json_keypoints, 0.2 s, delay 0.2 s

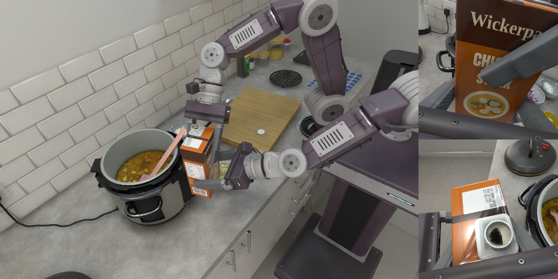R 449 -352 298, 59 23 -77, 36 -93 0, 61. L 444 -347 238, 31 -85 -43, -94 -35 1, 92. Camera 755 32 807, -49 -55 -68, -67 73 -10
{"right": {"points": [378.1, -379.5, 390.5, 434.6, -314.2, 297.8, 463.6, -390.0, 297.7]}, "left": {"points": [406.8, -244.6, 288.9, 391.8, -365.9, 238.3, 496.4, -327.3, 237.6]}}

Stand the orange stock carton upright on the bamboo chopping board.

{"right": {"points": [379.5, -379.1, 390.6, 430.4, -299.5, 297.7, 470.5, -404.3, 297.6]}, "left": {"points": [406.2, -245.1, 289.7, 395.9, -364.6, 238.6, 491.3, -329.5, 238.6]}}
